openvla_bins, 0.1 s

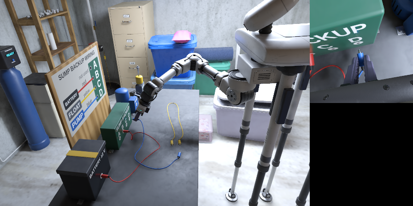R -110 90 1275, -40 74 54, 18 -51 84, 13. Base. Camera 776, -7 -86 -51

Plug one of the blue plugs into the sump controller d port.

125 128 129 128 128 128 0 128 128 128
